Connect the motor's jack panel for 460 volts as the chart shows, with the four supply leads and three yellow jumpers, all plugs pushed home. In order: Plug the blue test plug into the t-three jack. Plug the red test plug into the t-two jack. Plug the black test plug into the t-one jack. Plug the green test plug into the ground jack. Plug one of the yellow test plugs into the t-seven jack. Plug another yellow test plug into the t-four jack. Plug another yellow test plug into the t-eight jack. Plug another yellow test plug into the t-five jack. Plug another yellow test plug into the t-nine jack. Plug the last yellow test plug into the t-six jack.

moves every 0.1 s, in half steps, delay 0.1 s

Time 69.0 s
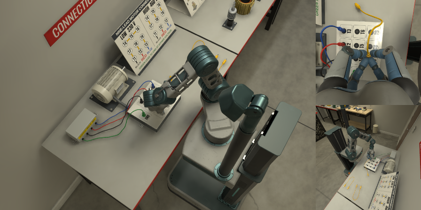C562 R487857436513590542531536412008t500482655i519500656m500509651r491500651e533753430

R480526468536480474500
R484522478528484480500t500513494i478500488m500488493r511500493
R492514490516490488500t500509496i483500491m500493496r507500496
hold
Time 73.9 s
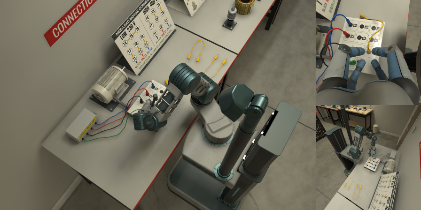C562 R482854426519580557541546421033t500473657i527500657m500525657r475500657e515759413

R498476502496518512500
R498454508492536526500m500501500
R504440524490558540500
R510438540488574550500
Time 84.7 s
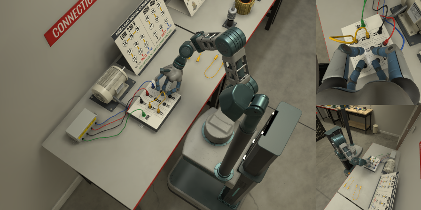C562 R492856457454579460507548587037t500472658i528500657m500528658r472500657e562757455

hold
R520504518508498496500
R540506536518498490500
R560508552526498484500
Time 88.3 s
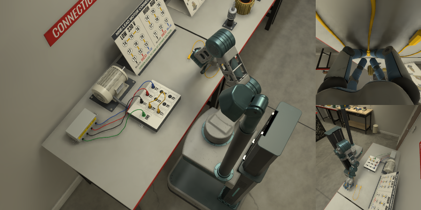C562 R569878525538575555472453583019t500481658i520500657m500519658r481500658e554767462

R502510500t500507497i492500496m500491496r509500496
Rt500511496i486500493m500486492r515500492
Rt500512495i483500492m500485492r515500492
hold
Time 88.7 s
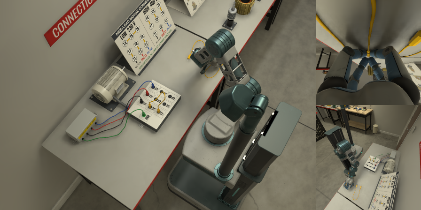C562 R569878525538574555472452583009t500482657i519500656m500510654r489500654e554767462

Rm500491495
R500504498m500492495
R490492482494510502500
R480478464488522504500
R470468454484530506500
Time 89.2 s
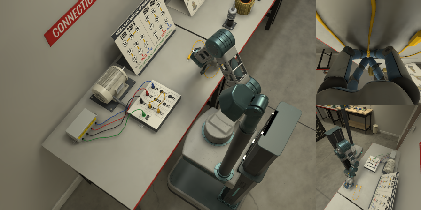C562 R568878524539576553474454585008t500483657i519500656m500509653r489500653e554766461

R466468448482532506500
R462474444482534504500
R458480442484536502500
R454486440484536500500
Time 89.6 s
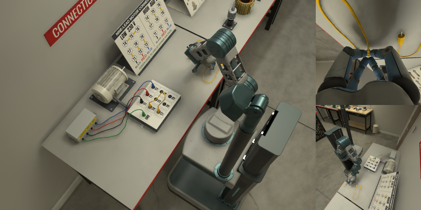C562 R561872513545583534496464593007t500483657i519500657m500509653r490500653e553761457

R452490440484536500500e478508498
R450492440484536500500e476512502
R450496440484536498500
R446498442484536496500
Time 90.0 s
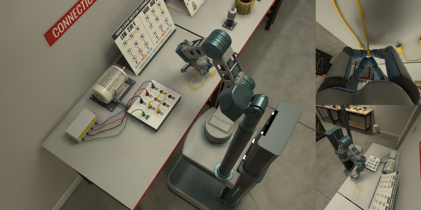C562 R552869499551585513521474594007t500483657i519500657m500509653r490500653e549762456

R448498444486536496500
R450496446486536494500
R450494450486536494500
R450490454486536492500
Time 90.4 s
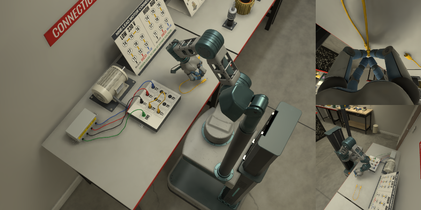C562 R541869487554584491544482588007t500483657i519500657m500509653r490500653e541764458

R452486458486536492500
R454484462486536492500
R454484466486536490500
R456484470486536488500
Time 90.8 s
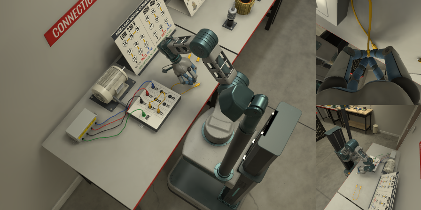C562 R530866477553579470564486576007t500483657i519500657m500509653r490500653e537767462

R456486472486534488500
R454490474486534488500
R448496472486534486500
R446504468486532486500
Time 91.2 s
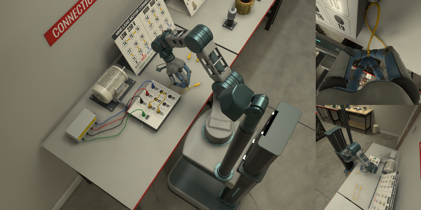C562 R521863470550571450579485559007t500483657i519500657m500509653r490500653e530769471

R452512468486528490500
R470520476492518494500
R486522488
R496514494t500506497i489500495m500497498r503500498
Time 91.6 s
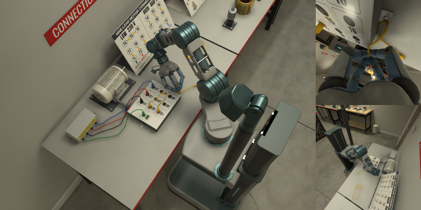C562 R511865464545562436588483545007t500483657i519500657m500509653r490500653e518772478

R498506498t500503498i494500497m500501500r499500500
hold
Rt500505498i492500496m500498499r502500499
Rt500507497i490500495m500496498r504500498
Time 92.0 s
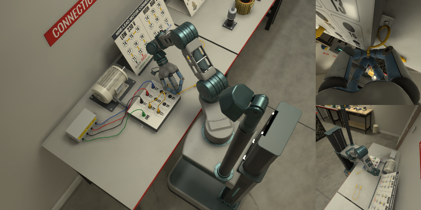C562 R510867463545562435588483544010t500482657i519500657m500511654r488500654e517773478

Rt500508496i488500494m500494497r506500497
Rt500509495i486500493m500493496r508500496
Rt500510495i485500492m500492495r509500495
Rt500511495i484500492m500491495r509500495
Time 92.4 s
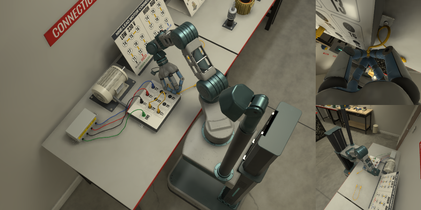C562 R510867463545562435588483544008t500482656i518500656m500510653r489500654e517773478

Rm500492495
Rt500507497i489500495m500496498r504500498
Rt500501500i496500499m500504502r497500502
R500504500t500498501i501500501m500510504r491500504
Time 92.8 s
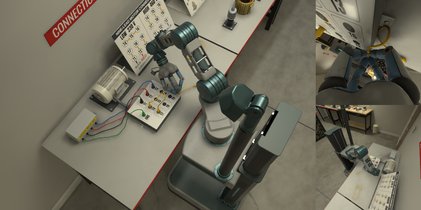C562 R510867463545562435588483544008t500483656i518500656m500509653r489500653e517773478

R498508498t500497501i502500502m500510504r491500504
R496510498
R496510498i503500501r497500501
Ri501500500
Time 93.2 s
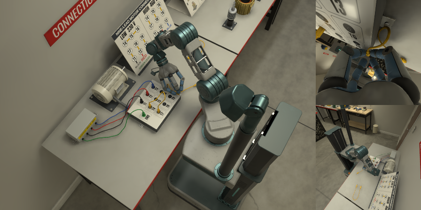C562 R510868463545562435588483544021t500478658i520500658m500519657r481500657e517774478

hold
hold
hold
Rt500501500i499500500
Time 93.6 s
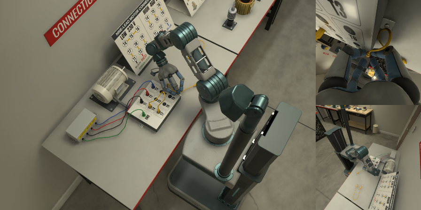C562 R510868463545562435588483545022t500479658i522500658m500520657r480500658e516774478

hold
R502500502t500503499i493500498m500495498r505500498
R504496504t500511495i482500491m500484492r516500492
R504488510502494504500t500518491i473500484m500474485r526500485
R504480520502484514500t500514493i479500488m500483490r517500490e528484488
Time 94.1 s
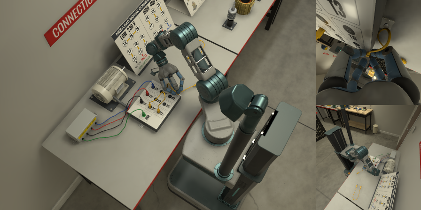C562 R510868463544562435588483544019t500480657i520500658m500518657r482500657e517774478

R504476524506474526500t500507496i488500494m500496498r504500498e544478478
R506476520508468536500t500509496i485500493m500494497r506500497e560470466
R502480508508468544500t500511495i482500491m500491495r509500495
R498486498508472546500t500513493i479500488m500488492r512500492
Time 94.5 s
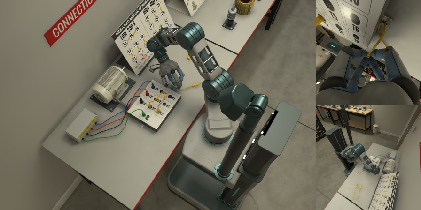C562 R511863468543572446581496558010t500482656i519500657m500510653r490500653e525769474

R494488488510476548500t500515492i476500486m500485491r515500491
R490486480510480550500t500516491i474500484m500483489r517500489
R484484472510484552500t500517491i473500483m500482488r518500488
R478484470510486554500
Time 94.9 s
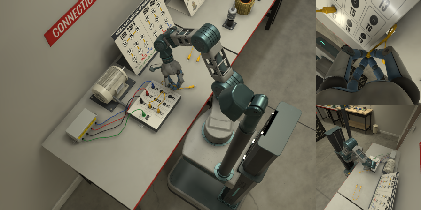C562 R509861466524588458566517573008t500482656i518500657m500509653r491500653e541761463

R476484468510490554500
R476486464510494554500
R476492462510496556500
R478498462508498556500
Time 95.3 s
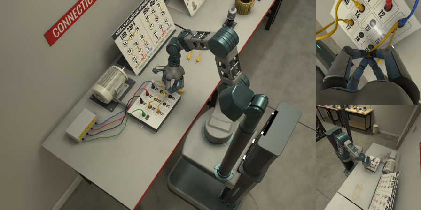C562 R503858459491594467549533581008t500482656i518500657m500509653r491500653e557754452

R480506460508500556500
R480514458506500556500e544506480
R484516462506502550500e528516492
R490516468504504542500e512516502
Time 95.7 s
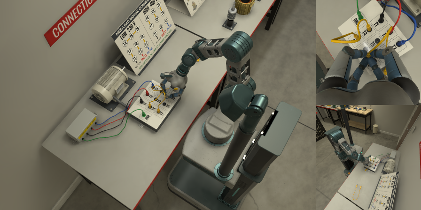C562 R497859451455585473531544584008t500482656i518500657m500509653r491500653e568753445

R492514478502502528500
hold
R498502498498500504500t500514492i476500486m500486491r515500491
Rt500511494i481500489m500490494r510500494
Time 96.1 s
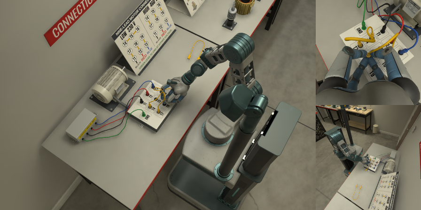C562 R495861446438574475523547585008t500482656i518500657m500509653r491500653e569755445

hold
Ri481500490
R500502500506496500500e504502490
R498506500516486498500e504504484
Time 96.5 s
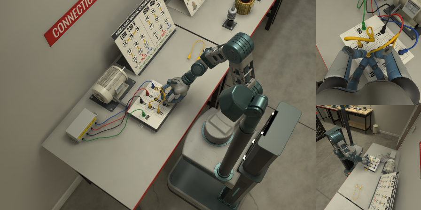C562 R495862446437574475523548585008t500482656i518500657m500509653r490500653e569755446

R498510500516484496500
R496510500508490498500
R498510502
R500510500502500500500
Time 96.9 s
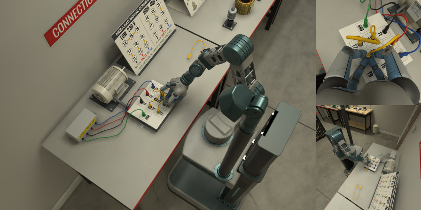C562 R494863446440577476516540590008t500482656i518500657m500509653r490500653e569756444

R500510500
R500510500e500508496
R500508500t500512494i479499488m500489493r512500493
R502506500t500514493i477499486m500486491r514500491
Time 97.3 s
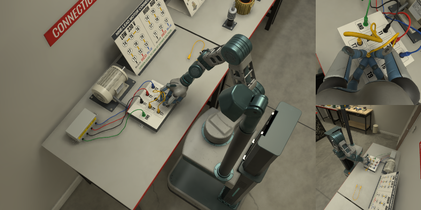C562 R494865446441577477515539591009t500482656i518500657m500509653r490500653e568757445

Rt500516491i474499484m500483489r517500489
R500504500t500517491i473499483m500482488r518500488
hold
hold
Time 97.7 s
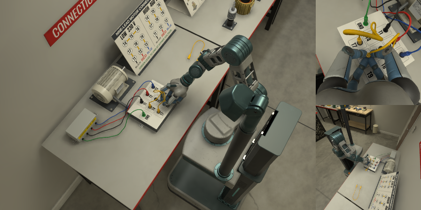C562 R495866446440577477515539591008t500482656i518500656m500509653r491500653e568757444

hold
hold
R500508500500500498500t500521488i467499478m500476483r524500483
R500512500500500496500t500522487i465499476m500475481r525500481
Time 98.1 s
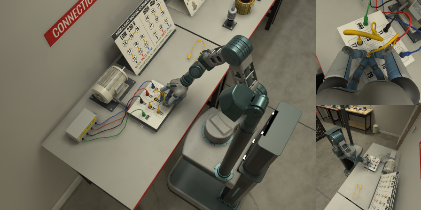C562 R494866446440577477515539591008t500482656i518500656m500509653r491500653e568757444

R498514500502500496500
R498516500502500494500i465499475m500475481r525500481
R500520500502500494500
R500522500502500494500
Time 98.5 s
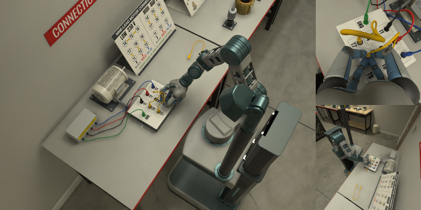C562 R494867446442578477516538591007t500483655i518500656m500509652r491500652e566758445

R500518500
hold
hold
R500508500t500520489i468500479m500478484r522500484
R500502500t500515492i476500485m500484489r516500489
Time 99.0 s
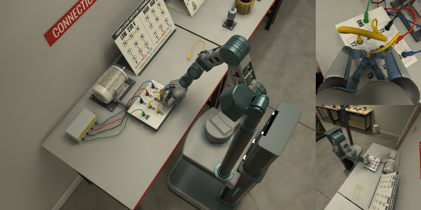C562 R494868446443579478516538591007t500483655i518500656m500509652r491500652e566758445

Rt500505498i491500496m500494497r506500497
Rt500499500i501500500m500501500r499500500
Rt500497500i503500500m500503500r497500500
hold
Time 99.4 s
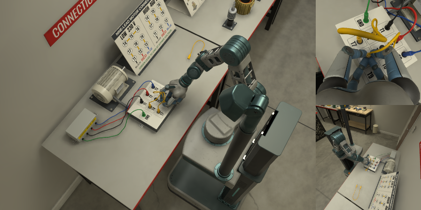C562 R494868446444580478517537591010t500481656i519500657m500510653r490500653e566758445

hold
R500498500t500496500i504500500m500506501r493500501
R504490502t500493501i505500500m500510503r488500503
R508480504m500512503r486500504
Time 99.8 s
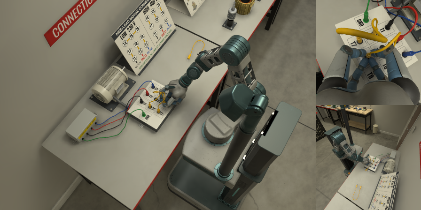C562 R494868446444580478517537591016t500479656i522500657m500513653r487500653e566758444

R514466506t500497501i503500501m500510503r489500504
R518454508t500499501r494500502
R520448508
R518452506i501500500m500502501
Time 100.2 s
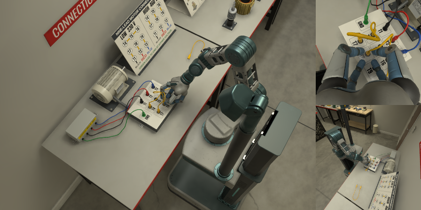C562 R497861447444580478517537591033t500473657i527500657m500525656r474500657e572755441

R510470504
R504490502r500500501
hold
hold
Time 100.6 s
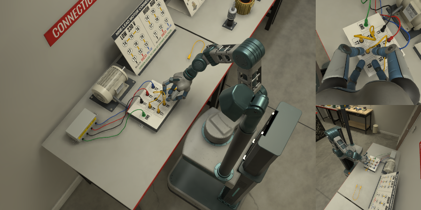C562 R500854448444580478517537591035t500473657i527500657m500527657r473500657e577752437

R508498514502496486500
R518496532502494472500
R516502556504492458500
R508512574506490446500
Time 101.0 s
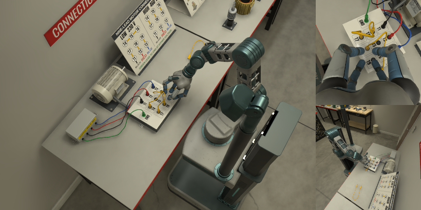C562 R502854451452585477518535592035t500473657i528500657m500527657r473500658e577752438

R500522588510488440500
R498530592512488438500
R502532586514488440500
R504532578514488444500e392542544
